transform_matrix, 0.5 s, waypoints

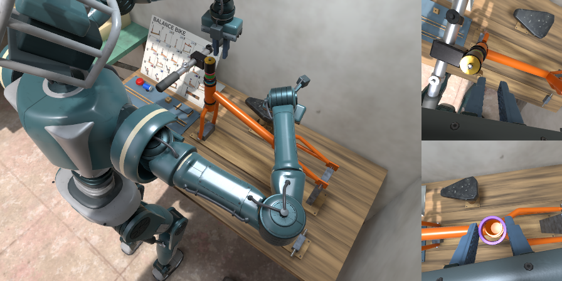R 443 -390 383, 54 5 -84, 8 -100 0, 40. L 455 -131 492, 0 0 -100, 14 -99 0, 20. Base. Camera -185 -549 1106, 47 33 -82, 58 -81 0
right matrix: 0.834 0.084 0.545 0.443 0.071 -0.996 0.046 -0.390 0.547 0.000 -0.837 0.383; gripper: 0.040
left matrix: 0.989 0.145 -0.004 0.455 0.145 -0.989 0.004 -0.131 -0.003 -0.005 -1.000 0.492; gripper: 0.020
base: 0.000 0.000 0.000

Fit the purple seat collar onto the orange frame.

right matrix: 0.825 0.062 0.562 0.448 0.049 -0.998 0.039 -0.389 0.563 -0.005 -0.827 0.380; gripper: 0.034
left matrix: 0.989 0.145 -0.004 0.455 0.145 -0.989 0.004 -0.131 -0.004 -0.004 -1.000 0.492
